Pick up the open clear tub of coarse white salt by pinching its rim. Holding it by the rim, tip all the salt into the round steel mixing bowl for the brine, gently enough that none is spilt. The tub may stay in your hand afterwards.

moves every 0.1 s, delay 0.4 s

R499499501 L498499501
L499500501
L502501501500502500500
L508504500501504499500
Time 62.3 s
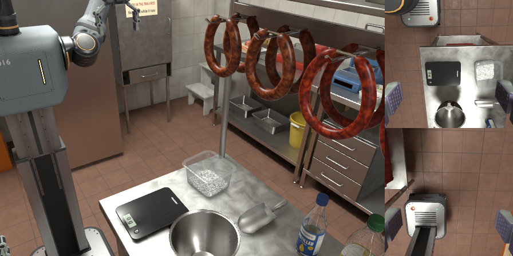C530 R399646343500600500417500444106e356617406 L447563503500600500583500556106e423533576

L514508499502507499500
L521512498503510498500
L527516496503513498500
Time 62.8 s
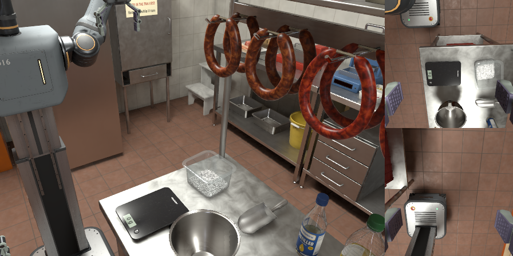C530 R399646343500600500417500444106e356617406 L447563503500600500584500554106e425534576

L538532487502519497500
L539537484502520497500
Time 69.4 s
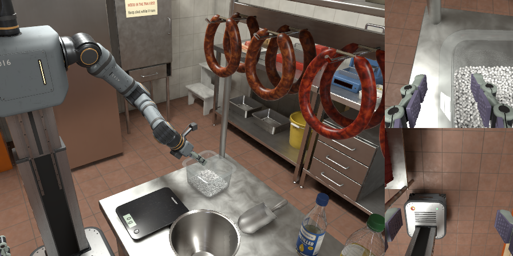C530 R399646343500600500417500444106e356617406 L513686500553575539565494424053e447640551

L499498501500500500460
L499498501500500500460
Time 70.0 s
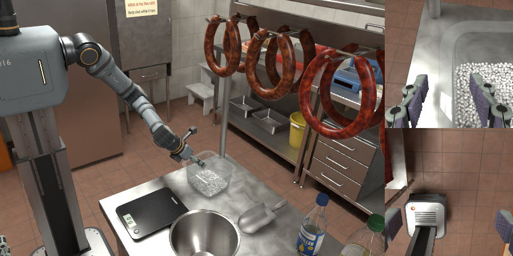C530 R399646343500600500417500444106e356617406 L513689500553575539565493424050e445642551

hold
hold
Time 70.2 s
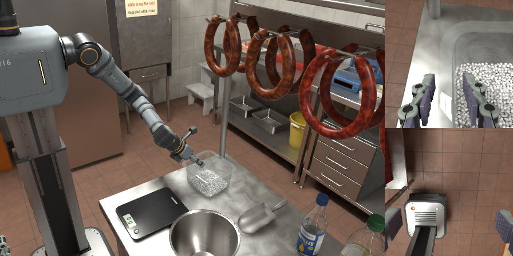C530 R399646343500600500417500444106e356617406 L513689500553575539565493424035e445642551

hold
L498498502
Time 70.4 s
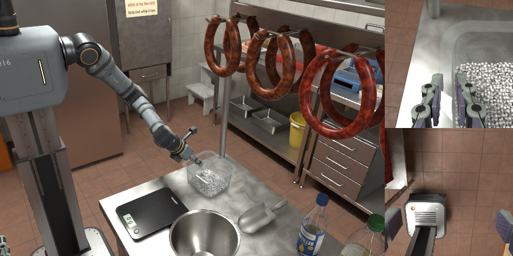C530 R399646343500600500417500444106e356617406 L513689500553575538565493424015e445642550

L499495501
L500489500
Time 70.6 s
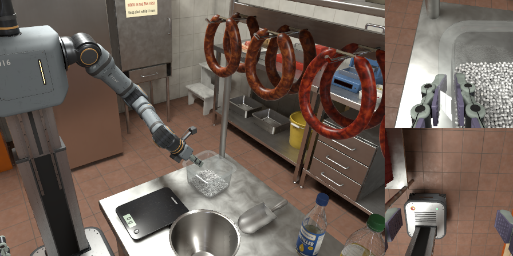C530 R399646343500600500417500444106e356617406 L513689500554575538564492424013e445642551

L502480496
L504471492
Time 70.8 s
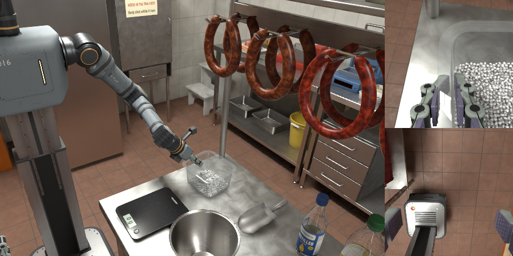C530 R399646343500600500417500444106e356617406 L513689500554575538564492424013e445642551

L507463484
L511457475499501498500
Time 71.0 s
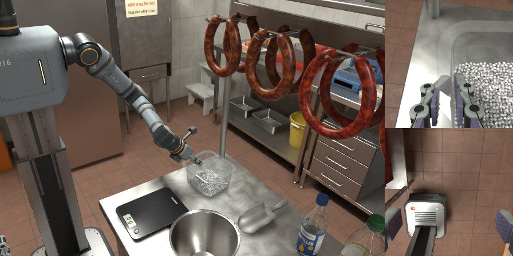C530 R399646343500600500417500444106e356617407 L513689500554575538565493424012e445642551

L516457466501503499500
L519461460504506500500
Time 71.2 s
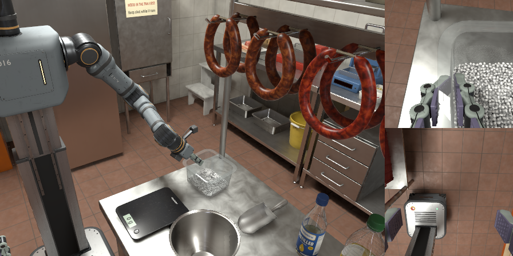C530 R399646343500600500417500444106e356617407 L514687500552576540565495424012e447641550

L519464458507509501500
L518465458509512501500
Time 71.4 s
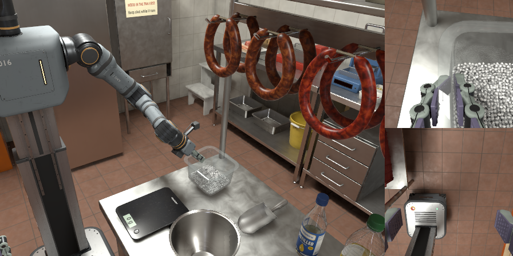C530 R399646343500600500417500444106e356617407 L515681498552576540565495424012e449640548

L517465460510514501500
L516465461512514501500
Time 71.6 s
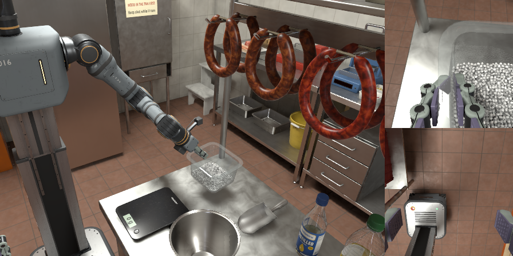C530 R399646343500600500417500444106e356617406 L518673492552576540564496423012e451642541

L515465463513514501500
L513465464514514500500
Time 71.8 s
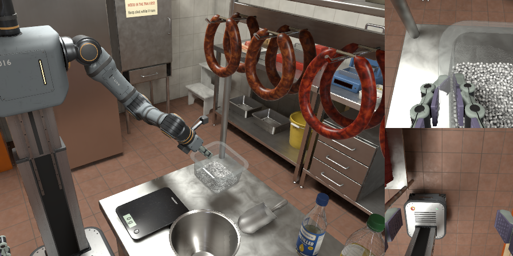C530 R399646343500600500417500444106e356617407 L522667484552575541560501420012e452644529

L512467466514514500500
L510469468515514499500
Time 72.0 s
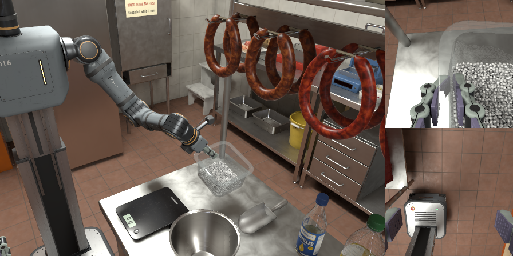C530 R399646343500600500417500444106e356617407 L526661476554573542554509416012e452644518

L508470470516513499500
L506472472516513498500
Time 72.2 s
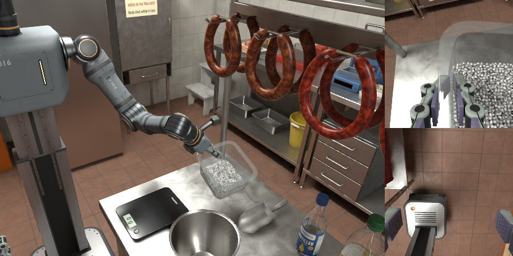C530 R399646343500600500417500444106e356618407 L529655469556570544546518413012e452642507

L505473473516512498500
L504475473516512498500
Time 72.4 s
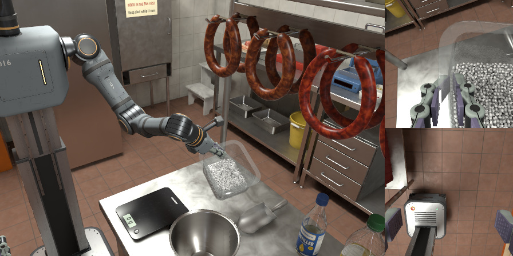C530 R399646343500600500417500444106e356618407 L531651464559567545540524412012e451640498

L503476472516512497500
L501477472516512496500
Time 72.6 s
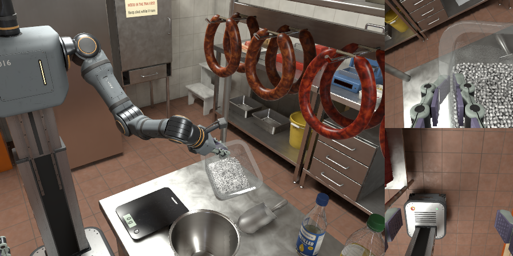C530 R399646343500600500417500444106e356618407 L534644457563561548531536412012e450637491

L500479472516511496500
L499481472516511496500
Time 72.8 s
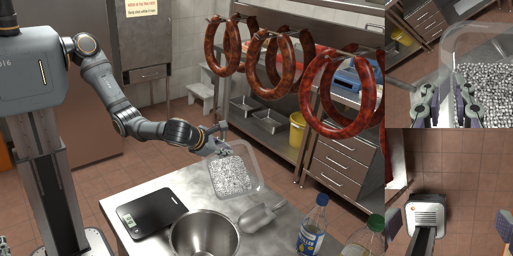C530 R399646343500600500417500444106e356618407 L535640452568555549525546415012e449635486

L498483475514510496500
L497486480511509496500
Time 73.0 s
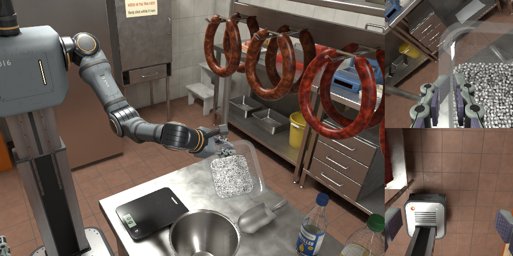C530 R399646343500600500417500444106e356618407 L536636447572549550519555419012e448632481

L497490488507506497500
hold
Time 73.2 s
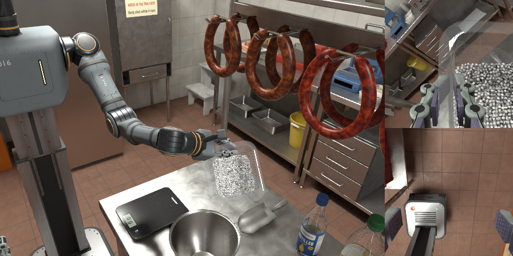C530 R399646343500600500417500444106e356618407 L537632441576541549515563424012e446630477

L498496500
L498497501500500499500
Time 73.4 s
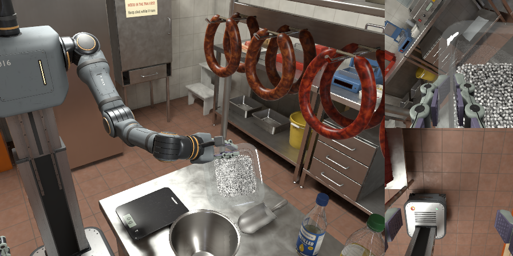C530 R399646343500600500417500444106e356618407 L537630436581535548511571430012e445628474

hold
L498497501
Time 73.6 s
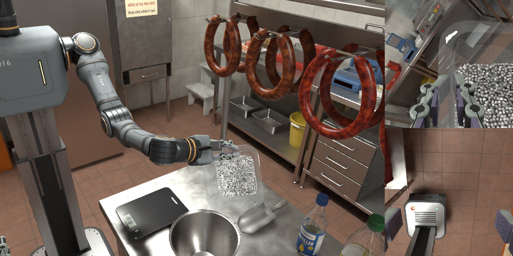C530 R399646343500600500417500444106e356618407 L537628433583530546510574434012e444627473

hold
hold
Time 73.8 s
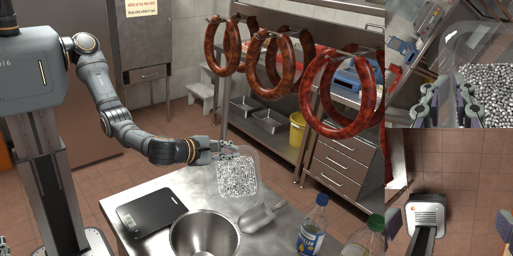C530 R399646343500600500417500444106e356618407 L537628432584530546509575434012e443627473

hold
L497496502
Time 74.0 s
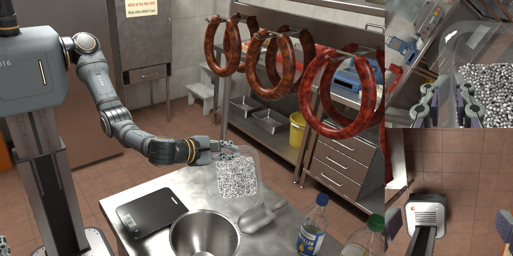C530 R399646343500600500417500444106e356618407 L537628432584529546510575434012e443627473

hold
hold
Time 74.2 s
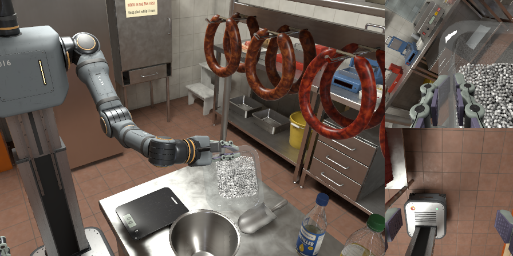C530 R399646343500600500417500444106e356618407 L537628432584530546510575434012e443627473

hold
hold
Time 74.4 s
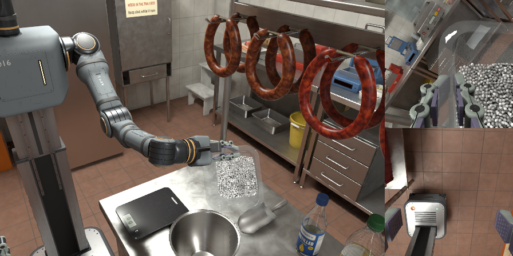C530 R399646343500600500417500444106e356618407 L537628432584530546510575434012e443627473

hold
hold
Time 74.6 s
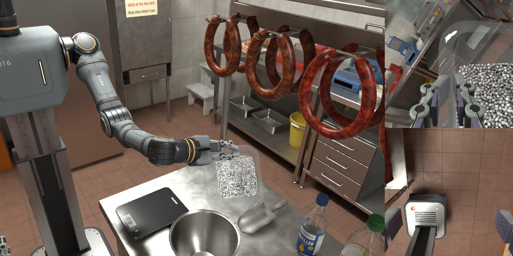C530 R399646343500600500417500444106e356618407 L537628432584530546510575434012e443627473

hold
hold
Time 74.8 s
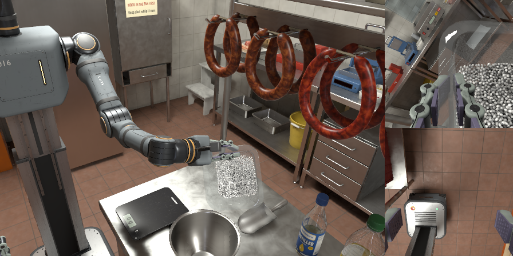C530 R399646343500600500417500444106e356618407 L537628432584530546510575434012e443627473

hold
hold
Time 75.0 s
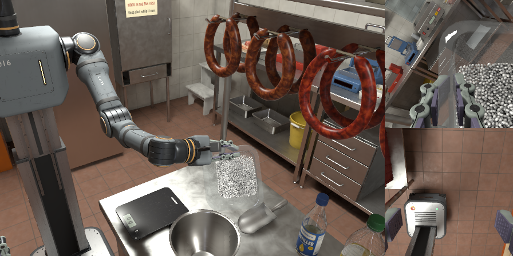C530 R399646343500600500417500444106e356618407 L537628432584530546510575434012e443627473

hold
hold
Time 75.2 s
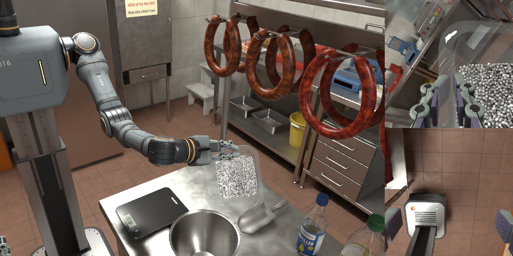C530 R399646343500600500417500444106e356618407 L537628432584530546510575434012e443627473

hold
L497494493504503497500
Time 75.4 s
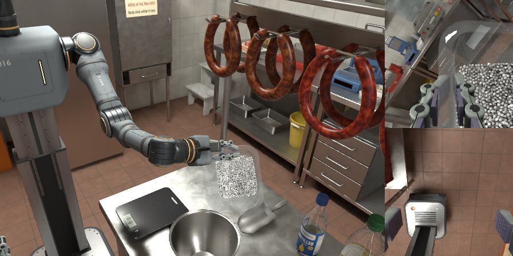C530 R399646343500600500417500444106e356618407 L537628432584530546510575434012e443627473

L496491485508506495500
L495489476513509494500
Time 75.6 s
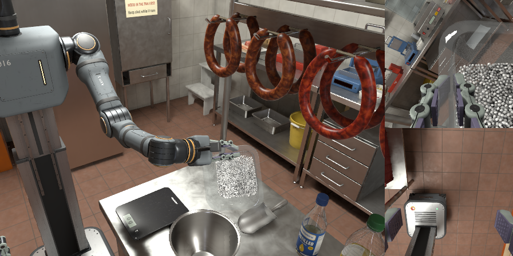C530 R399646343500600500417500444106e356618407 L537628432584530546510575434012e443627473

L494489472515510493500
L493490470516511492500
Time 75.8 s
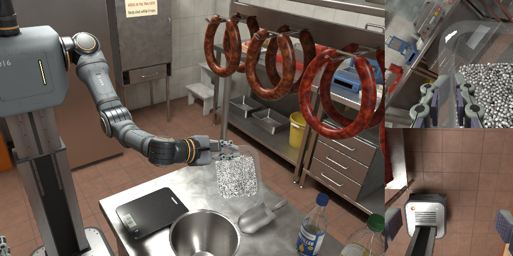C530 R399646343500600500417500444106e356618407 L537628432584530546510575434012e443627473

L492493470515512492500
L491495471515512491500
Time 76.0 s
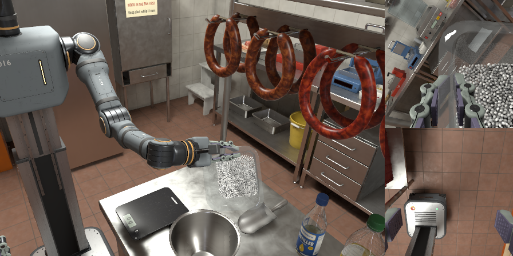C530 R399646343500600500417500444106e356618407 L537627430586525545510578438012e442627472

L491497473515512490500
L491499475514511490500
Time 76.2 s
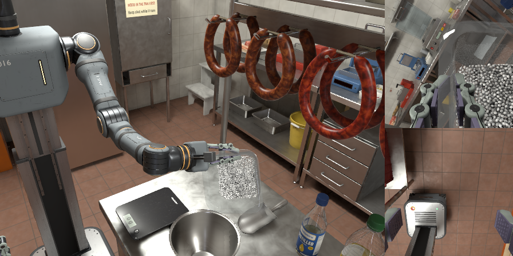C530 R399646343500600500417500444106e356618407 L536625425589517542510583445012e441626470

L490500477513510491500
L490500480512509491500
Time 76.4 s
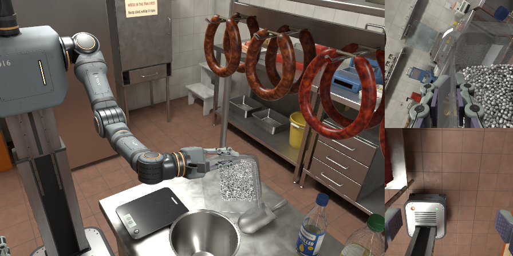C530 R399646343500600500417500444106e356618407 L535624419593509536510588453012e439625468

L490500483511508491500
L491499487509507492500
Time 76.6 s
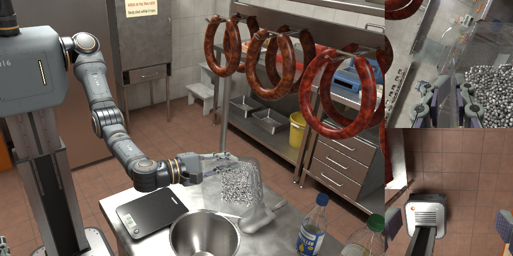C530 R399646343500600500417500444106e356618407 L533624413596500529512591461012e438625468

L491499489508507493500
L491499490507506493500
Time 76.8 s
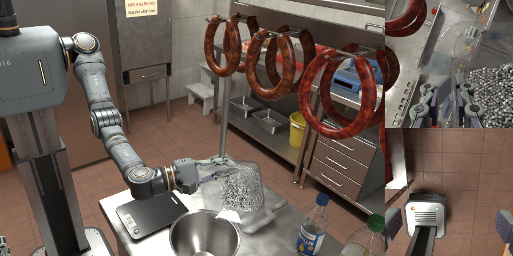C530 R399646343500600500417500444106e356618407 L532624408597492523515593467012e436626467

L490499491507506492500
L489499491507505492500
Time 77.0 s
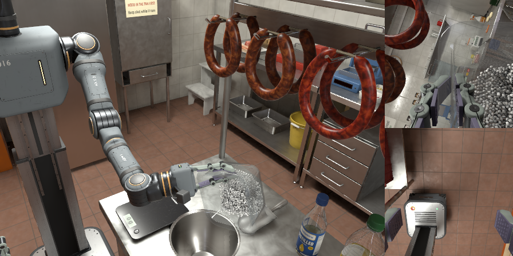C530 R399646343500600500417500444106e356618407 L531625405597487518518594472012e436626467

L489498492507505492500
L488498492507505492500
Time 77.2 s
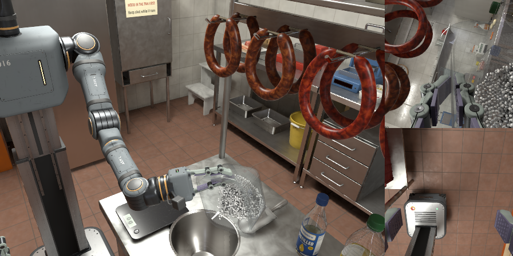C530 R399646343500600500417500444106e356618407 L529625402597482513521595476012e435627467

L488498493507505492500
L487498493507505492500
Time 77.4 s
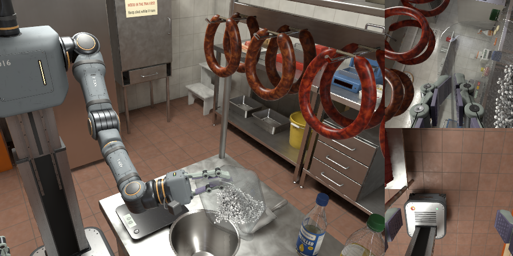C530 R399646343500600500417500444106e356618407 L528626400597477508524595479012e434627467

L487498493506505492500
L487498494506505492500
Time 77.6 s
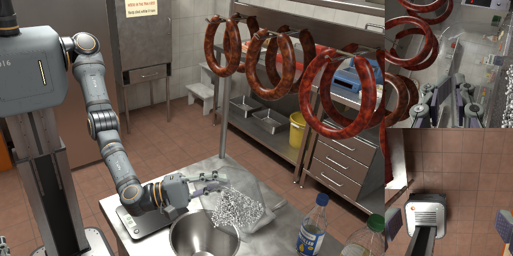C530 R399646343500600500417500444106e356618407 L526626397596471503529594483012e434628468

L487497494506504491500
L486498495506504491500
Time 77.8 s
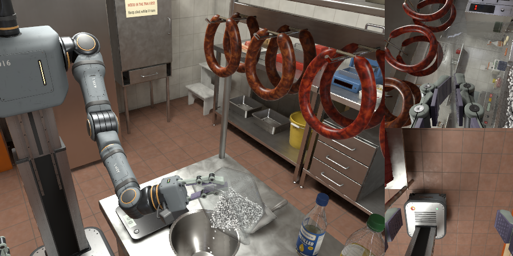C530 R399646343500600500417500444106e356618407 L524627395594467498532594486012e433629468

L486498495506504491500
L486499496506505491500
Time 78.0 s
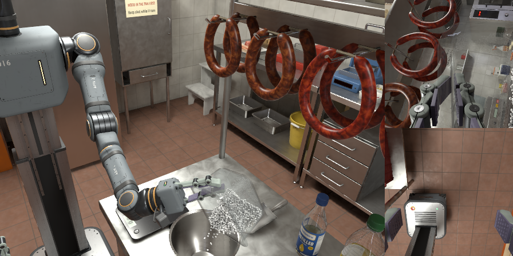C530 R399646343500600500417500444106e356618407 L522627393593463494536593489012e432630469

L485498496506504491500
L485499497506504491500
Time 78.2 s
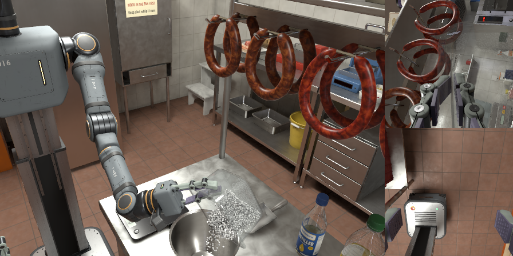C530 R399646343500600500417500444106e356618407 L520627392591459490540591491012e432631469

L485499497506504491500
L485501497506505491500
